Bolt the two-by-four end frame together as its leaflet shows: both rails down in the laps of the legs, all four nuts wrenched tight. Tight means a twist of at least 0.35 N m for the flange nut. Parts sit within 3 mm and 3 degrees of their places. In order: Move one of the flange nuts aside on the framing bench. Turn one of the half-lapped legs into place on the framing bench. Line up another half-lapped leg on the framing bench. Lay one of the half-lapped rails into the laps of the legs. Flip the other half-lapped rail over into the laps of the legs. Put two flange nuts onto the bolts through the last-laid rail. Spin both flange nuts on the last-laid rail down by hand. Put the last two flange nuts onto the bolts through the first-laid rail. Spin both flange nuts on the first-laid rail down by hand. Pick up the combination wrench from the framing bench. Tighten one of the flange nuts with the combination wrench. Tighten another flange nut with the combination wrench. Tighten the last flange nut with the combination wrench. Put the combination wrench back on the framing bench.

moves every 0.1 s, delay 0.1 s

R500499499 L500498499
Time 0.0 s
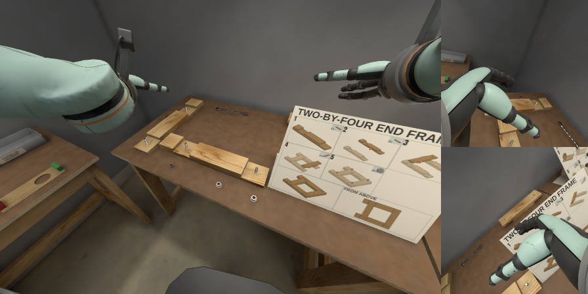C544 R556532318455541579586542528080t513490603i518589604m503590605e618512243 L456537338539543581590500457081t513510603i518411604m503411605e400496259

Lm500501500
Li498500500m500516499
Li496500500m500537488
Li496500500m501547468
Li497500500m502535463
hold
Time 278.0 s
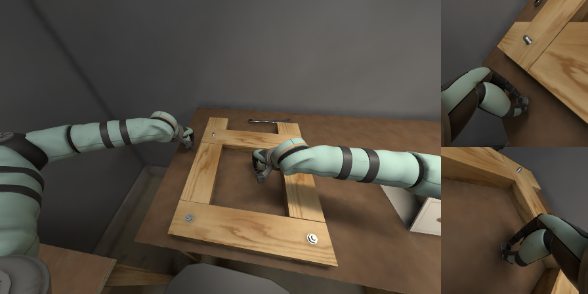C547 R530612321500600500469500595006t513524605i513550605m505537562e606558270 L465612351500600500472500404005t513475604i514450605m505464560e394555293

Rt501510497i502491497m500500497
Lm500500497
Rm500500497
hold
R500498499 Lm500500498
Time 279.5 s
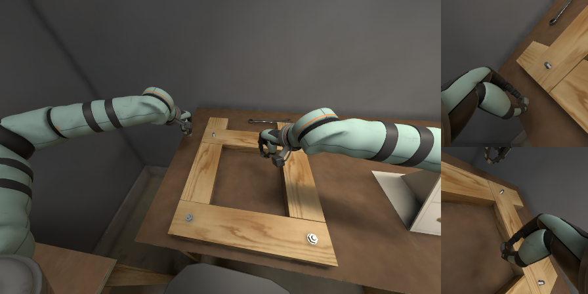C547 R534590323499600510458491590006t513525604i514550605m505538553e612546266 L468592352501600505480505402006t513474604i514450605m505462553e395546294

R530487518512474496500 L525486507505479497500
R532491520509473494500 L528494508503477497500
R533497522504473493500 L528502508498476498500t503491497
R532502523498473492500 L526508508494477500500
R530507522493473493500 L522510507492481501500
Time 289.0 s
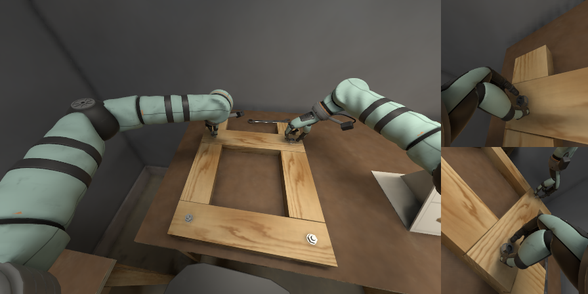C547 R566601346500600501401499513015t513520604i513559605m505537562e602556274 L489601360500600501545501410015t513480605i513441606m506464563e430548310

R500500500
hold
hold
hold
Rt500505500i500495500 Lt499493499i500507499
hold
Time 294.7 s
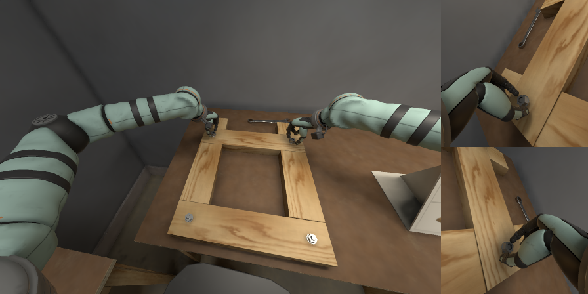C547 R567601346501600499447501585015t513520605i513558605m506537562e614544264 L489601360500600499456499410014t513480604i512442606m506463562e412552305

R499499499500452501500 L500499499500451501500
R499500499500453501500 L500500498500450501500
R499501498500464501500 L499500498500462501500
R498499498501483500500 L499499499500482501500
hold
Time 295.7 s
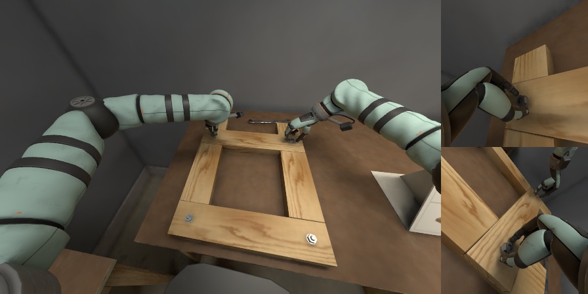C547 R567602347500600501401500514015t513520605i513558605m506537562e602555274 L489601360500600500544500410014t513480604i512442606m506463562e430546310

Rt500506500i500495500 Lt500495500i501507500
Rt500506500i500494500 Lt500496500i500507500
Rt500501500i500494500 Lt500499499i500503499
Rt500503499i500497499 Lt500495498i501507497
Rt500508497i501494497m500500499 Lt501491497i502510496m500500497
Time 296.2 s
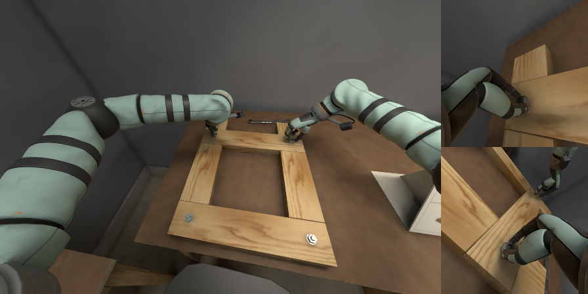C547 R566602347500600501401500514006t513525605i513552606m506537562e602555274 L489601360500600500544500410007t513475605i513449606m506463562e430546310

Rt501513496i502490496m500500497 Lt501488497i502512496
R500499498500507500500t501513496i502489496 L500498498500507500500
R500498499500520500500m500500497 L500498499500520500500m500500497
R500498499500529500500m500500497 L499498499500528500500
R500498498500531500500 L499498499500531499500t500490497m500500497
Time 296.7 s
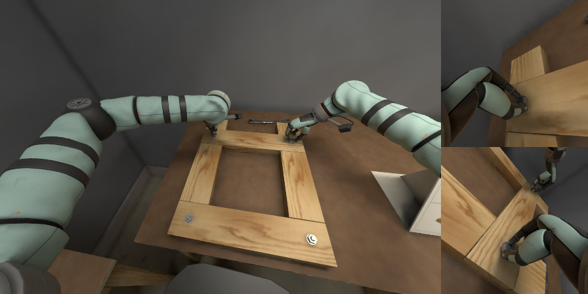C547 R567602347500600500404500528005t512527604i513551605m506537559e605555271 L489602360499600500531500405005t513474604i513450606m506463559e427548310

R500498499500531501500m500500497 L500498499500532499500
R500498499500531501500 L500498499501531499500m500500498
R500498499500532500500 L499498499501531499500
R500499499500532500500m500500498 L499498499500531500500m500500498
R500498498501532500500 L500498499500531500500e490502496
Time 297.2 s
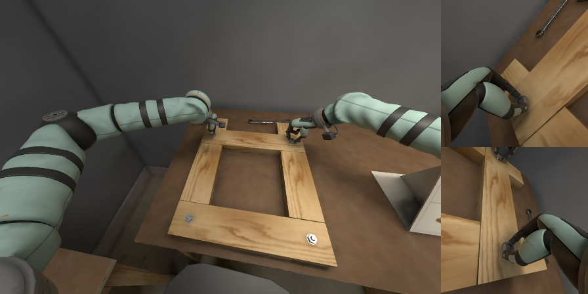C547 R567602347500600500437500578005t512526604i513551605m506537556e613548264 L489602360499600500472500404005t514474604i513449606m506463555e415552306

R500498498500531500500 L500498499500531499500
R500499499500531500500t503512497m500501498 L499498499500531499500m500499498
R500499499500532500500e490489509 L499498499500532499500
R500498498500532500500 L500498499500532499500
R499499499500532500500 L500498499500531500500
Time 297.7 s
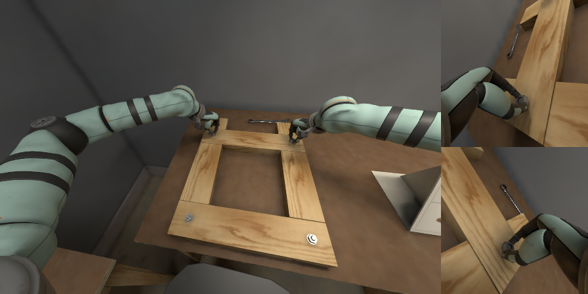C547 R567602346500600500486500599005t512527604i513551605m506538553e612539265 L489602360499600500426500432005t514474604i513449606m506462553e410554304

R499499499500532500500 L499498499500531500500
R499498499500532500500 L499498499500531500500
R499499499500532500500 L500498499500531500500
R499499498500532500500 L500498498499531500500
R499498499500525500500 L500498498499524500500t498491497i502513495
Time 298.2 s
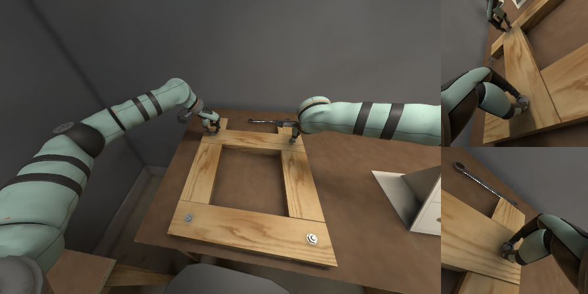C547 R567602346499600500551500586005t512526605i513551605m506538552e603536272 L490601360500600501400500492006t514474604i513449606m506462552e417559306

R499499499500512499500 L500498499500511500500
hold
L499498498
Rt504513496i501490497
L499498499
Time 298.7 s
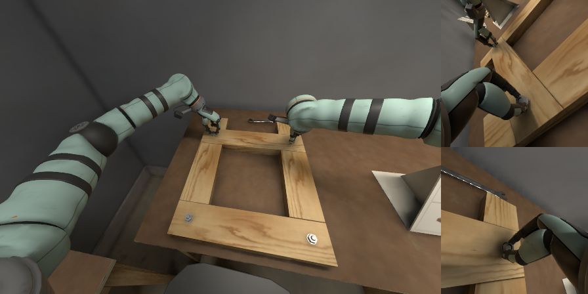C547 R567602346500600501569499572005t512526605i513551605m506538552e598535275 L490601360500600500401500514006t513474604i513449605m506462552e422560308

Rt502506498i500495498 Lt499495499i501506498
Rt499500500i501500500 Lt501500500i500501500
Rt499499500 Lt500501500i500499500
Rt500498500i501501500 Lt500502500i500499500
Rt500498500i500502500 Lt500503500i500499500
Rt500497500i499503500 Lt500503500i500498500
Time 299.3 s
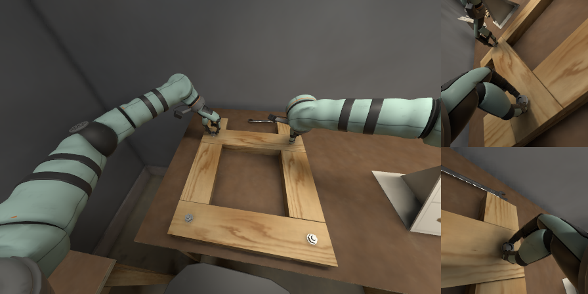C547 R567602346500600501569499572008t511525605i514553605m506538552e598535275 L490601360500600500401500514008t513475604i513447606m506462552e423560308

Rt500495500i499506500m500499504 Lt500504500i500494499m500501504
Rt501496500i499504500m500498506 Lt500502500i500495499
Rt501498500m500499507 Lm500502506
Rm499500505 Li500499500m500501506
R500498499500489501500m500500502 L500498499500490500500t500501500
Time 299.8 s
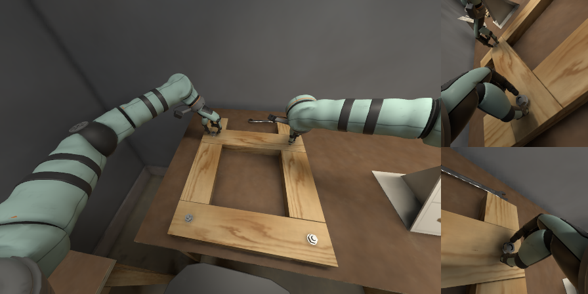C547 R567602346500600501569499572014t512520605i513558605m506536558e598535275 L490601360500600500401500514014t513479604i513441605m506463557e423560308

R500497499499470501500m500500502e520506487 L500497499500470500500m499499503
R500496498500457500500m500500502 L500496498500457500500
R500496498501452500500 L500496498500454500500
R501498499500452500500 L500497498500454500500m500500501
R501499500500452501500 L500498498500454499500
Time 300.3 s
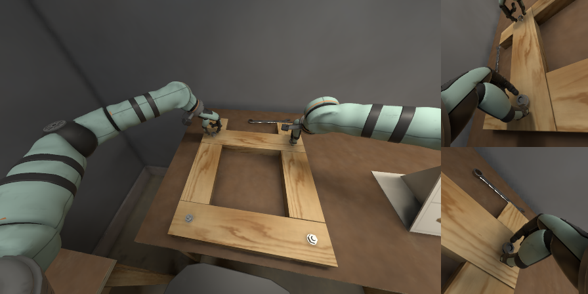C547 R567602346500600500518500598015t512520605i513558605m505536562e609538268 L489601360499600500409499458015t513480604i513441605m505463562e412556305

R500499500501452501500 L500499499500453499500
R500498500501452501500 L500499499500453500500
R500498500500452501500 L500498499500453500500
R499498499500452501500 L500498499500452500500
R499499499500452501500 L500499499500452501500
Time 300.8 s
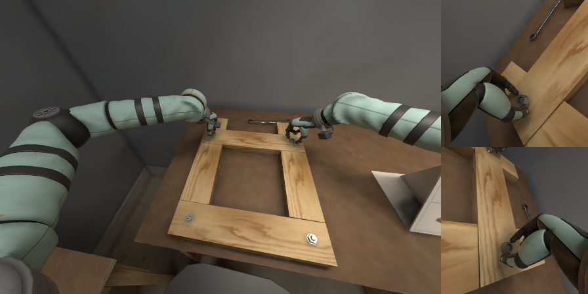C547 R567602347501600499433501574015t512520605i513558605m505536562e613548265 L489601360500600499476499403015t513480604i513441605m505464562e415549306

R499500499500452501500 L499500499500453501500
R498501498500463501500 L499500499500464501500
R498500498500482500500 L500499498500483502500
L500498497500495501500
hold
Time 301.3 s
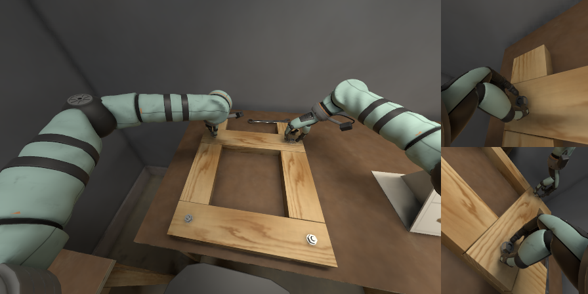C547 R566602346499600500401499513015t512520605i513558605m505536562e601556274 L489602360500600500544500410015t513480604i513441605m505464562e430545310

hold
hold
L499499500
L499499500
L500499499
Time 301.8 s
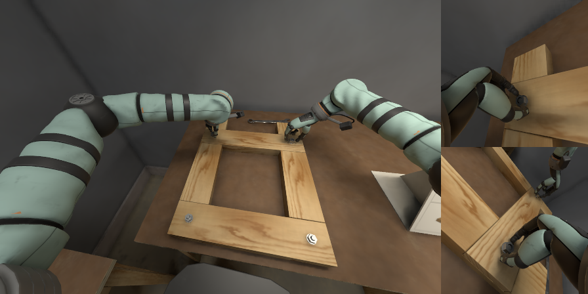C547 R566602347500600500401500513015t512520605i513558605m505536562e601556274 L489602360500600500545500411015t513480604i513441605m505464562e431545310

hold
hold
Rt500504500i500497500 Lt500498500i500502500
Rt500506500i500495500 Lt500496500i500504500
Rt500506500i500495500 Li500504500
Rt500506500i500494500 Lt500497500i500504500
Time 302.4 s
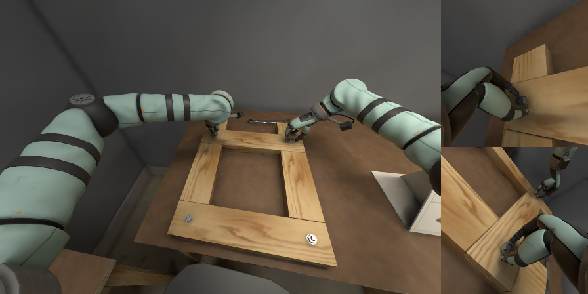C547 R566602347500600500401500513011t512523605i513556605m505536562e601556274 L489602360500600500545500411012t513478604i513442605m505464562e431545310

Rt501501500i501494500 Lt500497500i500504500
Rt500502499i500498499 Li500504500
Rt501507498i501495498 Lt499497500i500504500
Rt501512497i501491497m500500498 Lt499502500i500505500
Rt502514496i502489497m500500497 Lt500498499i500503499
Rt501513496 Lt501493498i501506498m500500498
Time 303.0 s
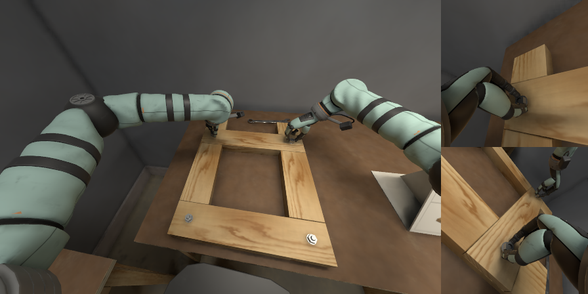C547 R566602347500600500401500513005t513526605i513551605m505536561e601556274 L489602360500600500545500411007t513476604i513448606m505464562e431545310

Ri502489496m500500497 Lt501488497i502510496m500500497
hold
R499498498501502500500m500500497 L499498499500502500500i502511496m500500497
R499498498500514500500 L499498499500514500500
R499498499500526500500 L500498499500526500500m500500497
R500498499500531500500m500500498 L500498498500530500500i501510497
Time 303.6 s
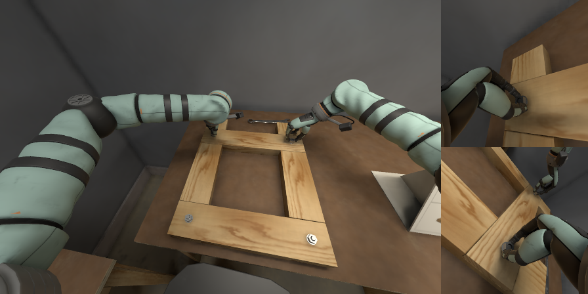C547 R566602346500600500403500522005t512526605i513551605m506537556e604555272 L489602360500600500536500407005t513474604i514450605m505463558e428546310

R500498499500532500500 L499498499500531499500e477506494
R500499499501531500500 L500498499500532499500m500500498
R500499499501531501500t503513496i501490497m500501498 L500498499501531500500
R500498499500532501500e505480494 L500498499501531499500
R500498499500532500500 L500498499500532499500t499490497i502511496m500500498
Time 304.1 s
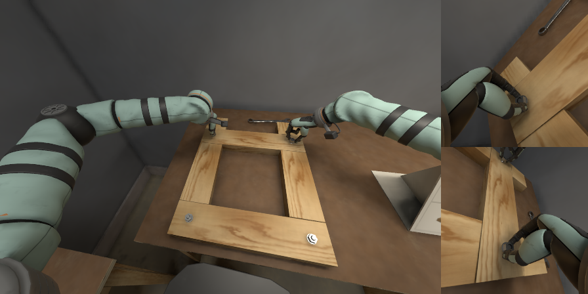C547 R567602347500600500432500574005t511526604i513551605m506537554e613550264 L489602360499600500478500402005t514474604i513449605m505463555e416549307

R500499499500531500500 L499498499500531499500
R499499499500531500500 L499498499500531499500
R500499499500532500500 L500498499500531500500m500499499
R500499498500532500500 L500498499500531500500
R499499498500532500500 L500498499500531500500
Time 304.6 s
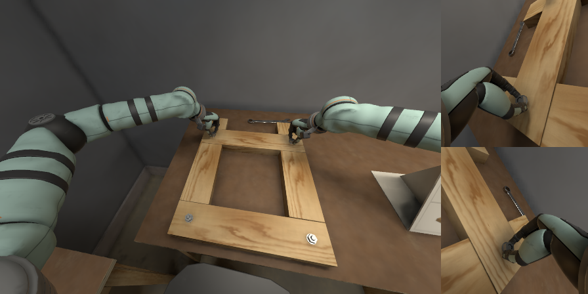C547 R567602347500600500480500598005t512526604i513551605m506538553e612540264 L489602360500600500431500428005t514473604i513449605m505463553e410552304

R500499499500532500500 L500498499500531500500
R500499499500532500500 L500498499500531500500
R500499499500532500500 L500499499500532500500
R500499499499532500500 L500498499500532500500
R499499499499530500500t504513496e474494518 L500498499500529500500
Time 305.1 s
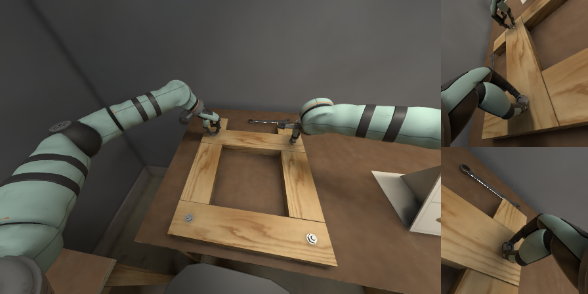C547 R567602347499600501540500592005t512527604i513551605m506538553e605537271 L490602360500600500402500480005t514474604i513449605m505462553e416558306

R499499499499519499500 L500498499500518500500
hold
hold
hold
R500499499
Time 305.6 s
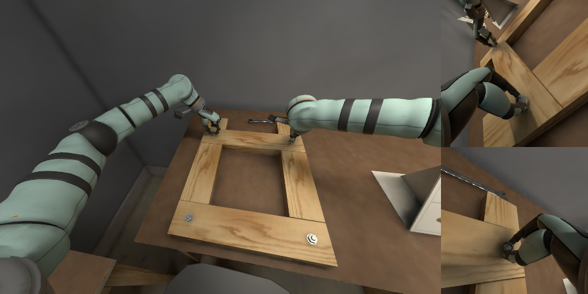C547 R567602346500600500569500572005t512527604i513551605m506538553e598535275 L490602360500600500401500514005t514474604i513449605m505462553e423560308

hold
hold
L500497499
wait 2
Rt503510498i501492498 Lt499493498i501508497
Rt501503499i500497499 Lt500498499i501503499
Rt500499500i500501500 Lt500501500i500499500
Rt500499500i500501500 Lt500501500i500499500
Rt500498500i500502500 Lt500502500i500498500
Ri500502500 Lt500502500i500498500
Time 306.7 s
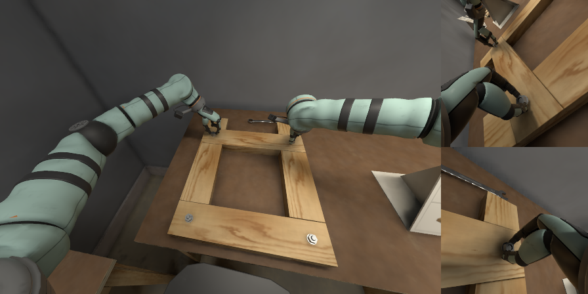C547 R567602346500600500569500572008t512524605i513553605m506538553e598535275 L490601360500600500401500514008t514476604i513447605m505462553e423560308

Rt501495500i500505500m500500501 Lt500504500i500496500
Rt501496500i500506500m500499504 Lt500503500m500501502
Ri500504500m500500505 Li500497500m500501506
Rm500500505 Lt499501500m500502506
R500498498501497500500m500500505 L500498498500497500500m500500505
R500497499500480500500m500500502 L499497499500480500500m500500504
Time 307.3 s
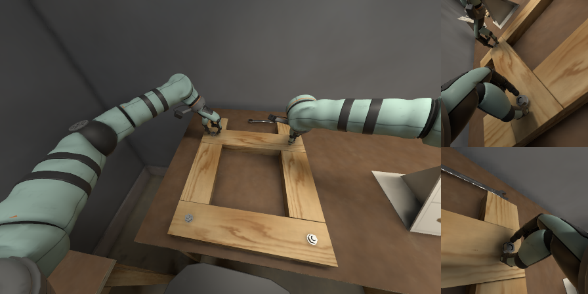C547 R567602346500600500569500572015t512520605i513559605m506537558e598535275 L490601360500600500401500514013t513479604i513442605m505464558e423560308

R500496499500462500500m500500502 L499496499500462500500m500499503
R500496498500454501500m500500502 L500497498500455500500m500500502
R501497498500452501500 L501498497500453500500
R501499499501452501500e518509484 L501498498500453500500i499500500m500500501
R500499500501452501500 L500498499500454499500
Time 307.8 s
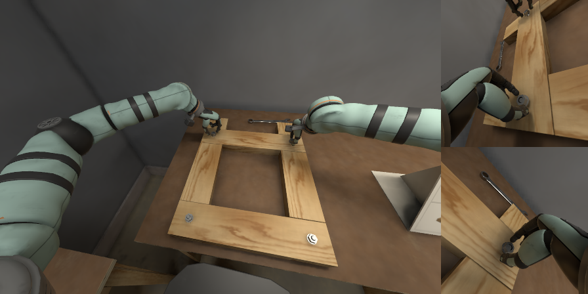C547 R567602346500600499510501600015t512520605i513559605m506537562e610539267 L489601360499600500414499450014t513479604i513442605m505464562e412554305

R500498500501452500500 L499499499500454499500
R500498500501452501500 L500499499500453500500
R500498500500452501500 L500498499500452501500
R499499500500452501500 L500498499500453501500
R498500499500452501500 L500500499500453501500e539489511
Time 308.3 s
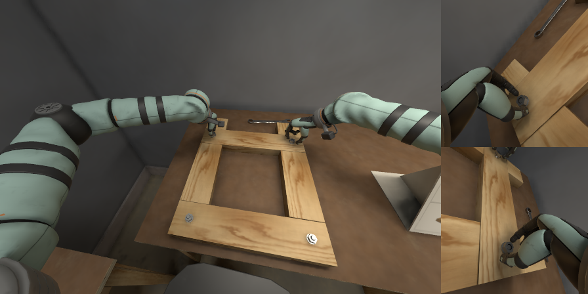C547 R567602347501600500427501568015t512520605i513559605m506537562e612549265 L489601360500600499486499401014t513479604i512442605m505464562e417547307

R498500498500455501500 L500501498500456501500
R498500498500472501500 L499499498500472501500
R498499498500491500500 L499498498
L500498498500498501500
hold
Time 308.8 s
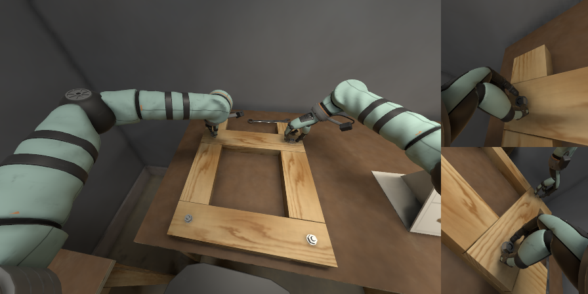C547 R566602346499600500401499513015t512520605i513559605m506537562e601555274 L489602360500600500544500410014t513479604i512442605m505464562e431542310

hold
L499499499
hold
Rt500506500i500495500 Lt500496500i500505500
hold
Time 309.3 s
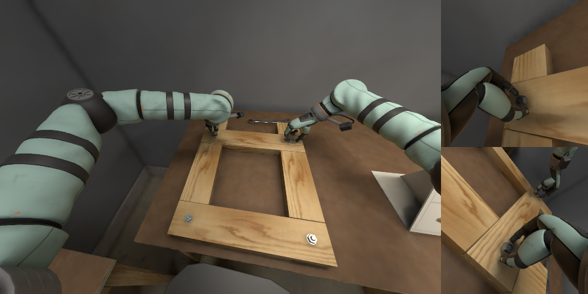C547 R566602346500600500401499513015t512520605i513559605m506537562e601555274 L489602360500600500545500411014t513479604i512442605m505464562e431542310

Rt500506500i500495500 Lt500496500i500505500
Rt500501500i500495500 Lt500496500i501506500
Ri500495500 Li501505500
Rt501503499i500498499 Lt500499500i500501500
Rt501509498i501495498m500500499 Lt500497499i500505498m500500499
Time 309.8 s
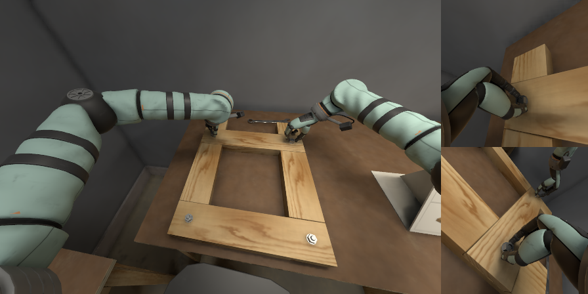C547 R566602346500600500401500513008t512524605i513553606m506537562e601555274 L489602360500600500545500411006t513475604i513448606m505464562e431542310

Rt501510498i501495498m500500497 Lt501492498i501509497m500500498
Rt501509498 Lt501489497i502512496m500500497
Rt501509497i501494498m500500497
R499499499500507500500t501510497i501492498m500500497 L500498499500508500500t501489497i502512496m500500497
R499499499500520500500t501511497i501491498 L500498499500520500500
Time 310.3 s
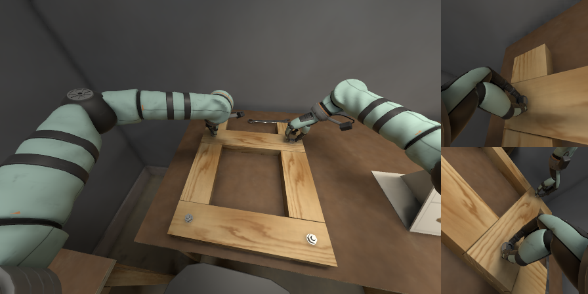C547 R566602347500600500401500515006t513526604i513551605m506537559e601555274 L489602360500600500543500410005t513474604i513449605m505463560e431542310

R500499498500529500500t501512496i501490497m500500497 L500498499500528500500m500500497
R500499498500532500500 L500498499500531499500
R500499499500532500500t503513496m500500498 L500498499501532499500
R500499499500531500500m500500498 L500498499501532499500m500500497
R500499499501531500500 L500498499500531500500
